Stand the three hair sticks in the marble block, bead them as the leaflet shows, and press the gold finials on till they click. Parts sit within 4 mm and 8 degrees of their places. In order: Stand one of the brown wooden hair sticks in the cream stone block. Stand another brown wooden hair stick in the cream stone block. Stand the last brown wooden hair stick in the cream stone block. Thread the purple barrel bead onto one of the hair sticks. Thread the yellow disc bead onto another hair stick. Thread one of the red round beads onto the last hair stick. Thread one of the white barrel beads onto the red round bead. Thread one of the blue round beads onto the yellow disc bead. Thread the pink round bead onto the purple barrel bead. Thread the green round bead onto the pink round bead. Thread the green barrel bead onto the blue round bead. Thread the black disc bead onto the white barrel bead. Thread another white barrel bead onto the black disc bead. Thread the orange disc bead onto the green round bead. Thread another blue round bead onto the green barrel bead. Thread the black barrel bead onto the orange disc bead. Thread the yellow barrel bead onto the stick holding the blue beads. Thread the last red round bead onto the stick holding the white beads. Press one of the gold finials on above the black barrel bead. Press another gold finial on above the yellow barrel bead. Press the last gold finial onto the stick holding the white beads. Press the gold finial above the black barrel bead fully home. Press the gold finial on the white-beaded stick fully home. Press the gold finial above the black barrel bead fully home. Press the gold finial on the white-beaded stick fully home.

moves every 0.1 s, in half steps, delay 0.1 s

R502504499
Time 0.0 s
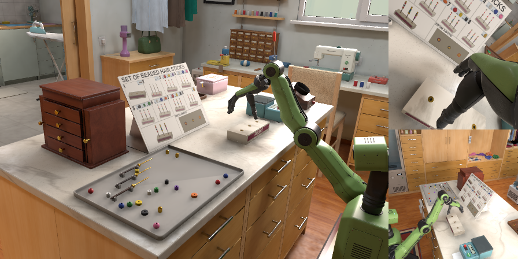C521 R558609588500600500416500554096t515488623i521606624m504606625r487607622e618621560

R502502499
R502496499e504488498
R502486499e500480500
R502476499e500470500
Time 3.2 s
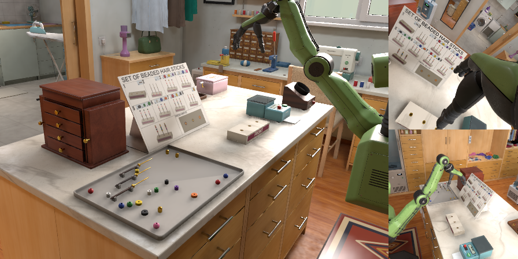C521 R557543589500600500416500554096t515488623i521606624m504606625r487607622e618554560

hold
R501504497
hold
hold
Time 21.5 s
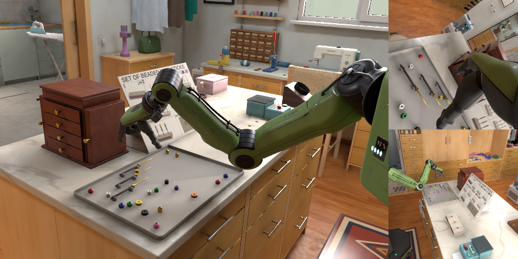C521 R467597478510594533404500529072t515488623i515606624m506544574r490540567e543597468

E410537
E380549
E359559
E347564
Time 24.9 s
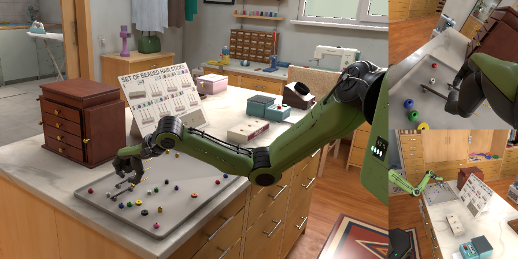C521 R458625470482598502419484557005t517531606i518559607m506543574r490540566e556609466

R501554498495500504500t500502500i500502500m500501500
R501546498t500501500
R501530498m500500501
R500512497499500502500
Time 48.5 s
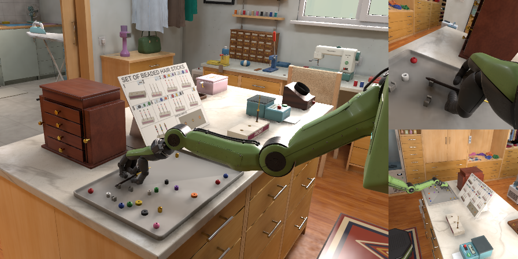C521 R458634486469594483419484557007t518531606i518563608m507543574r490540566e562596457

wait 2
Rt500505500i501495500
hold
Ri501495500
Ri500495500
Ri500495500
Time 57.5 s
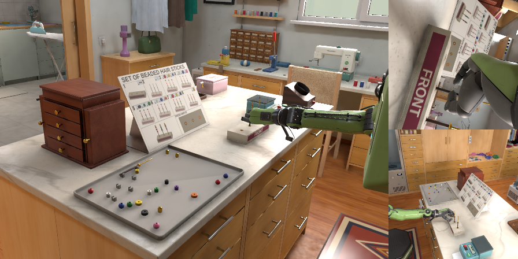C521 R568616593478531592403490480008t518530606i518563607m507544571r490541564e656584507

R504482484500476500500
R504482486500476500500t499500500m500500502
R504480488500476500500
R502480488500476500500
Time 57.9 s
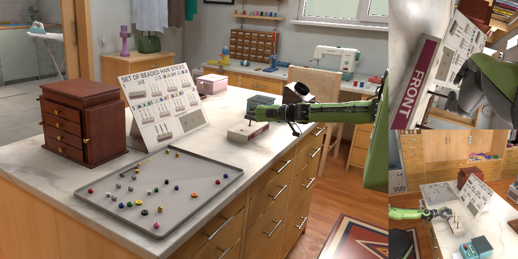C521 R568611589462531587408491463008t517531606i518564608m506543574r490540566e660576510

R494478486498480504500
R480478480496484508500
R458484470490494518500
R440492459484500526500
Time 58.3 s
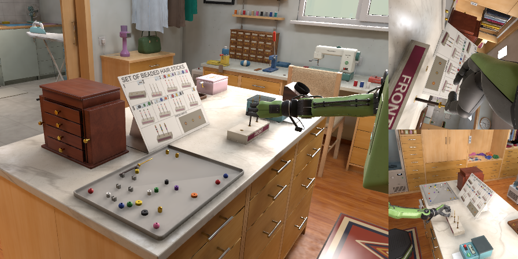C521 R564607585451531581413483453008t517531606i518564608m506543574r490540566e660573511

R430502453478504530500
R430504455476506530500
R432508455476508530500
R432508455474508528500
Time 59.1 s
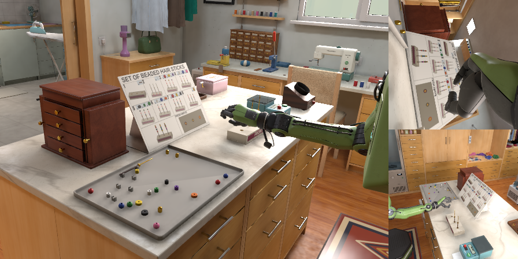C521 R535609565445539574426437478008t517531606i518564608m506543574r490540566e642602498

R428510453468508520500
R426510451466506518500
R424510451466506516500
R422512449464506514500
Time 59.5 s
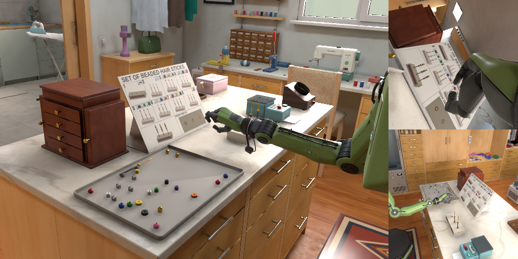C521 R519611555443548566435424499008t517531606i518564608m506543574r490540566e627612489

R422512447464506510500
R420512445464504508500
R418510443462504506500
R416512441460502504500
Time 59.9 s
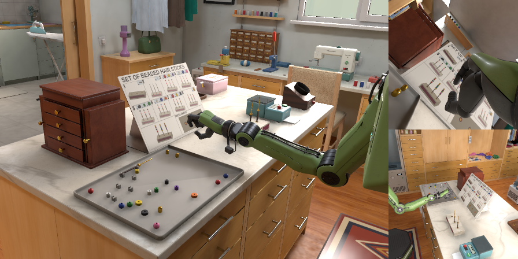C521 R502613543441561553440423522008t517531606i518564608m506543574r490540566e609616479

R413512439462500500500
R411512435462500496500
R411510433462498492500
R411510433464496490500
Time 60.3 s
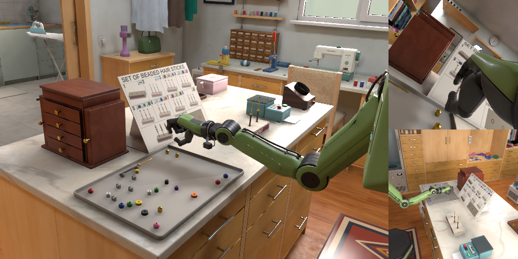C521 R484616529443575534438434542008t517531606i518564608m506543574r490540566e590613471

R411510431464494488500
R415510429466494484500
R419510427468492480500
R425512429470492478500
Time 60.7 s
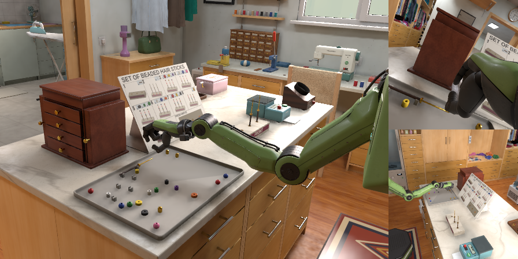C521 R466618514451586511430453553008t517531606i518564608m506543574r490540566e573604466

R437516435472492476500
R450520444476494476500
R466520462482496480500
R482518478490498484500
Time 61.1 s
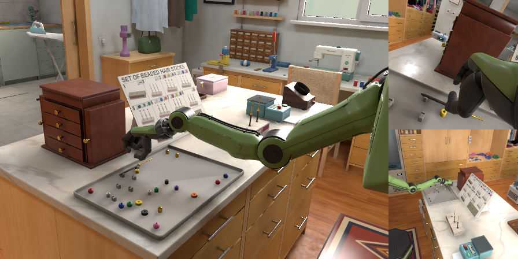C521 R456622502466594494421475557008t517531606i518564608m506543574r490540566e560591465

R494510490496498492500
R500504496
hold
hold
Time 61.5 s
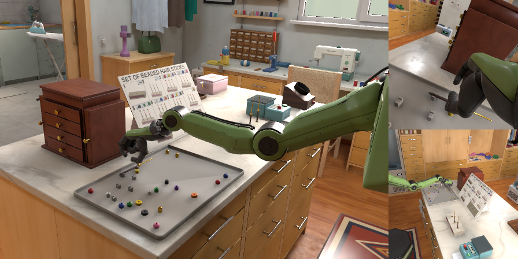C521 R455623500469595492420479556008t517531606i518564608m506543574r490540566e559589465

hold
hold
R500502502
hold
hold
R498502502
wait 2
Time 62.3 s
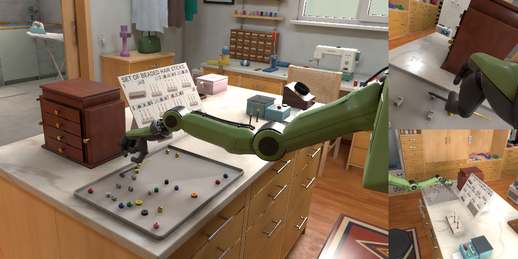C521 R455623501469595492420479556008t517531606i518564608m506543574r490540566e559588465

R500516500
R500532500
R500544500
R500548502
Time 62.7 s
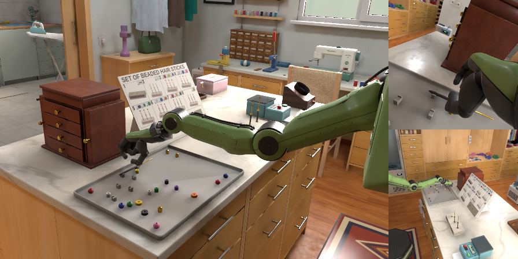C521 R455627501469595492420479556008t517531606i518564608m506543574r490540566e559588465

R500542502
R500532500500500500500
R500516500
hold
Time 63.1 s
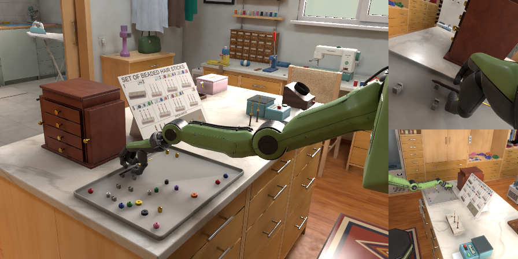C521 R455635501469595492420479556008t517531606i518564608m506543574r490540566e558588465

hold
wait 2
Rt500505500i500495500
hold
hold
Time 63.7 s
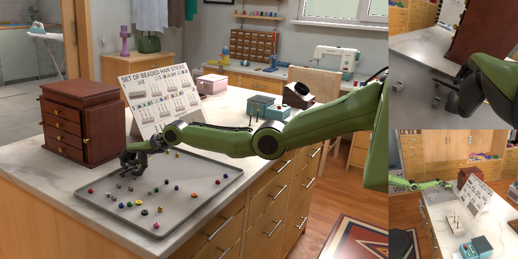C521 R455635501469595492420479557004t517533606i518562608m506543574r490540566e558588465

Ri500495500
Ri500495500
Rt500501500i500495500
Rt500502500i501495499
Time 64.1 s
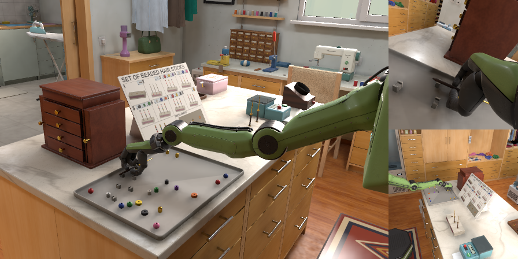C521 R455635501469595492420479557000t517536606i519556608m506543574r490540566e558588465

Rt500503500
Rt500500499i500498499
Rt501502498i501497498m500500497r500501498
Rr500500497
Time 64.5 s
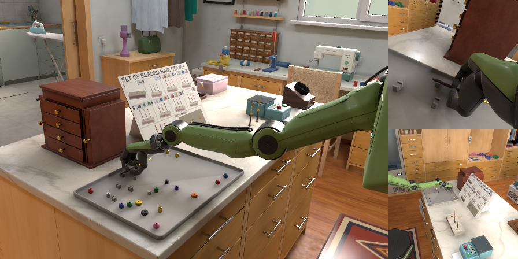C521 R455635501469595492420479557000t517536606i519554608m506543574r490540566e558588465

Rt501504498i501496498m500500497r500500497
Rm500500497r500500497
Rm500500497r500500497
Rt500503499m500500497r500500497
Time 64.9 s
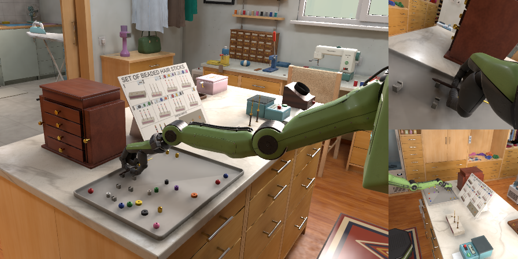C521 R455635501469595492420479557000t518537605i519553608m506543570r490540562e558588465

R498494500m500500497r500500497
R498478500
R500462500m500501498r500501498
R500458500
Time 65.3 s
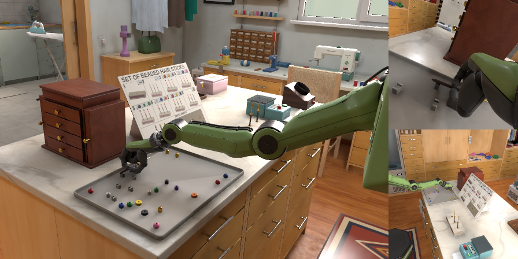C521 R455631501469595492420479557000t517537606i519553608m506544566r490540559e559588465

R504460508506500506500
R514464520514498514500m500500499r500501499
R532472540522500518500
R552476560530502520500
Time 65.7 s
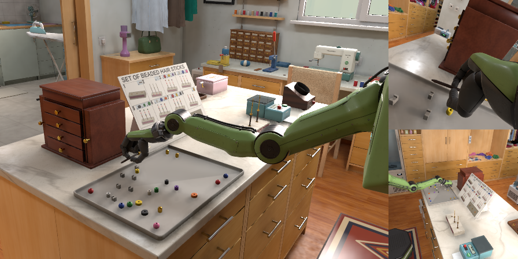C521 R457623504463593498422470554000t517537606i519553608m506544565r490542557e563595465

R567482573534504518500
R577488577536504514500
R581490577536504510500
R583492575538504508500
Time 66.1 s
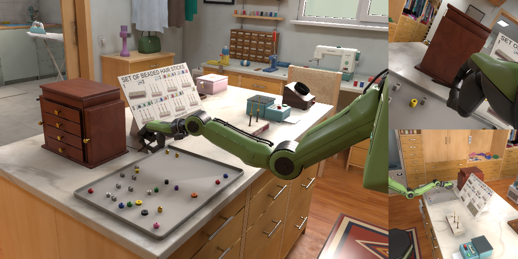C521 R471618520453586522428449546000t517537606i519553608m506544565r490542557e578607469

R585490575538504504500
R587492573538504502500
R585490569540502498500
R585492565540502496500
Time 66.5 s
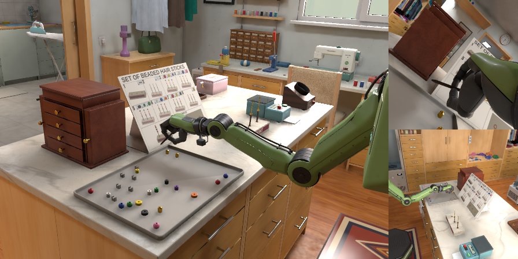C521 R488616536452575545430436532000t517537606i519553608m506544565r490542557e594613476

R585490563540500494500
R583492561538500490500
R580490559538500488500
R578490557538498486500
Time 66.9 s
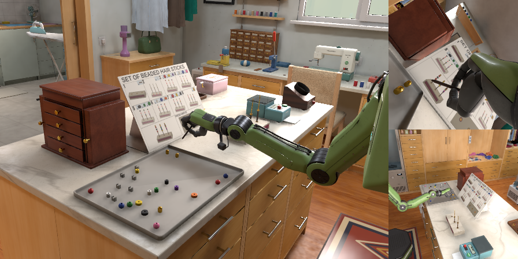C521 R506613550456562565426434513000t517537606i519553608m506544565r490542557e611614484

R576492555536498484500
R574492555536498482500
R572492553534498480500
R570492551534498478500
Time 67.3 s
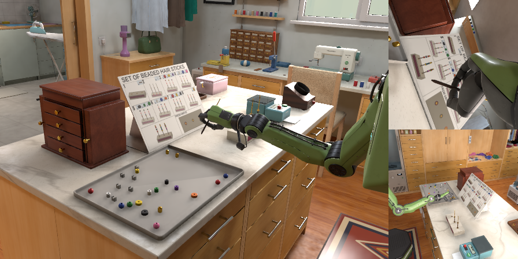C521 R522610562461547579419442495000t517537606i519553608m506544565r490542557e627609492

R570492549532498478500
R568494547532496476500
R568496547530498474500
R568498547528498472500
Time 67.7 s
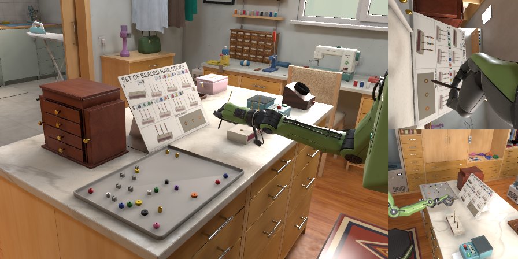C521 R537607573466534588411459481000t517537606i519553608m506544565r490542557e640601500

R566502545528496472500
R564508543526496472500
R556512536520496476500
R542516526514498482500
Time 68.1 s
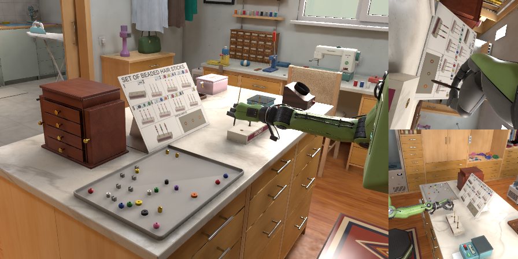C521 R551607583469523592405482473000t517537606i519553608m506544565r490542557e650591505

R526514514508498488500
R512510504
hold
hold
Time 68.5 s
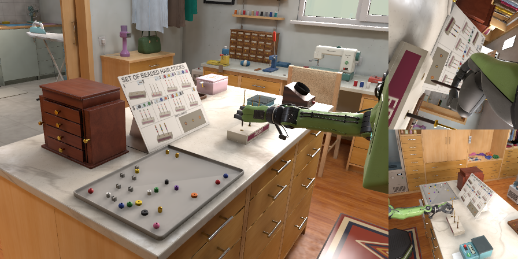C521 R556609585469521593405491471000t517537606i519553608m506544565r490542557e652589506

hold
Rt502504499i500497499
hold
R498502500
hold
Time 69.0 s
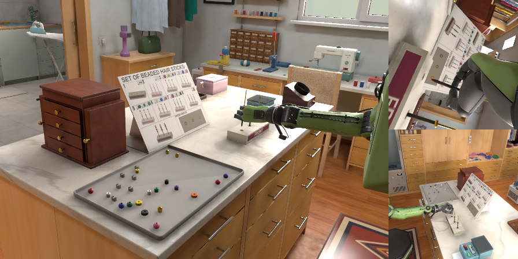C521 R556609585469521593405490471000t518537606i519554608m506544565r490542557e652589506

hold
hold
R496502498502510494500
R496506498502518488500
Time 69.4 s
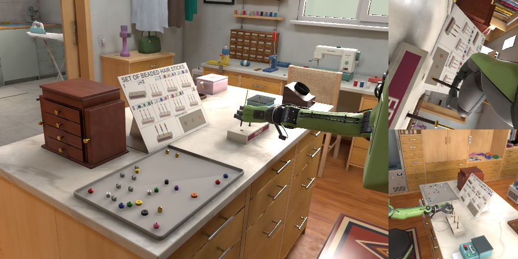C521 R556609585470521593405491471000t519537606i519554608m506544565r490542557e651590505

R498510498502514490500
R502514498500504494500
R506518500
R504520500
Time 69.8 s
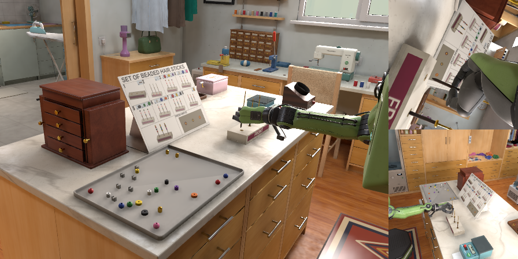C521 R556611585479521595402497479000t519537606i519554608m506544565r490542557e650592504

R502518500
R498516498
hold
R500506500
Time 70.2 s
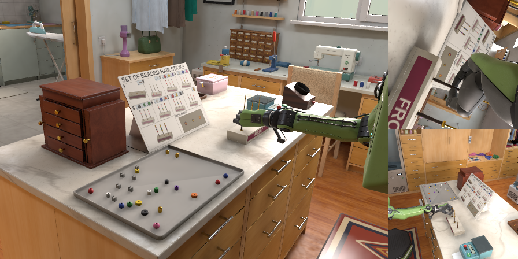C521 R556615585478522595402497479000t519537606i519554608m506544565r490542557e649594503

hold
Rt500503499
R500504500
R500516500
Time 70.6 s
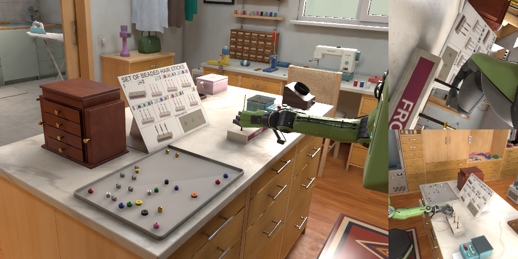C521 R556615585478522595402497479000t518537606i519554608m506544565r490542557e649594503

R500530500
R498534498
R500532498
R500520498500498500500
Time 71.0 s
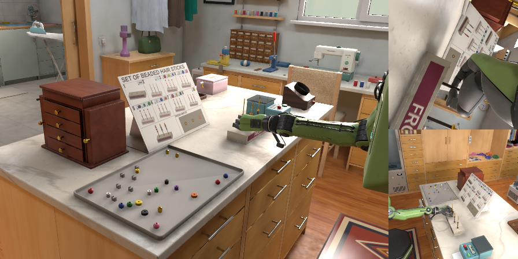C521 R556620585478522595402497478000t518537606i519554608m506544565r490542557e647597501

hold
R500502500
R500502500500500500500
Rt500502498
R500500500t500501500i500499500
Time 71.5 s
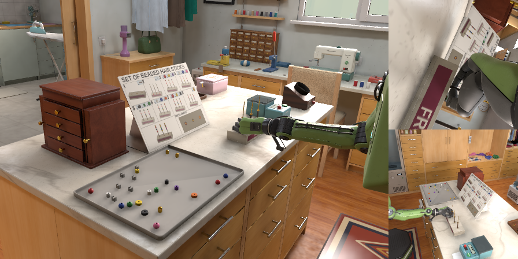C521 R556622585478522595403497478000t518537606i519554608m506544565r490542557e647598501

Rt500499500i500501500
R500498500t500498500i500502500
R500498496t500496501i499504500
R504498486500492500500t500496501i499504500
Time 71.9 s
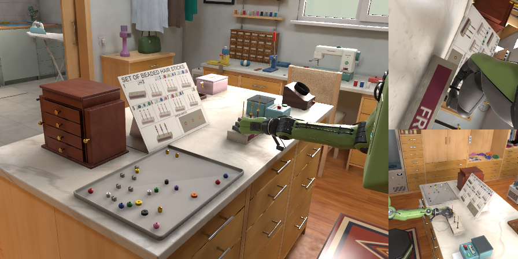C521 R556621585478522595403497478000t518535606i519555609m506544565r490542557e647597501

R508498474500486500500t500493500i499510499m500499503r500499504
R512494468500480500500t500496499i499508499m500498504r500499505
R512486468500478500500m500500506r500498506
R510482472500476500500i500501500m500500506r500499505
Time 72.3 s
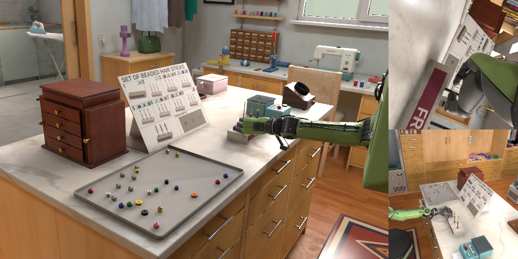C521 R558620580468522592405497468010t518529606i518565608m506543568r490541561e655592503

R508478478500476500500m500501505r500500504
R508476484500476500500
R506476486500476500500r500500501
R500478484500480500500m500500501
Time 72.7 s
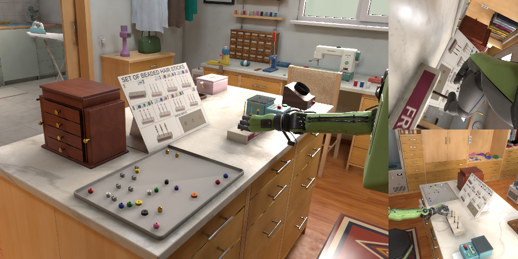C521 R559615575452522585413497452010t518529606i518565608m506544574r490541566e660581507

R490478478500484500500
R466486458494496506500
R443496436484510512500
R435504427478516518500
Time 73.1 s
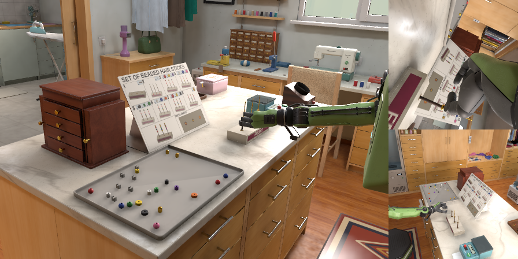C521 R554611568446523581416493446010t518529606i518565608m506543574r490540566e660582506

R439508429474518520500
R445512432472518520500
R449512436470516518500
R451510438470516516500
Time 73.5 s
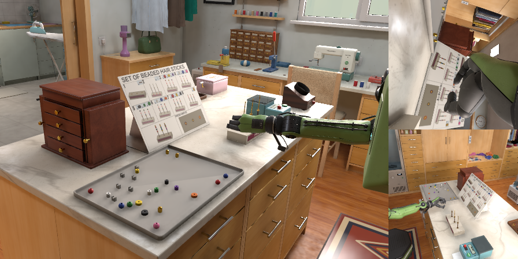C521 R542613553453532582413473460010t518529606i518565608m506543574r490540566e653599497

R451510438468516514500
R453510438468516514500
R453510440466514512500
R455510440466514510500
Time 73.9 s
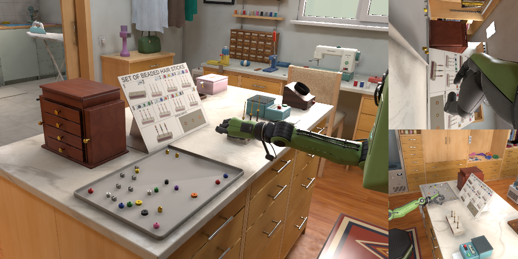C521 R533615541458546578413456479010t518529606i518565608m506543574r490540566e641613485

R455512438464512508500
R455512436464512506500
R453510434464510504500
R451510432464508500500
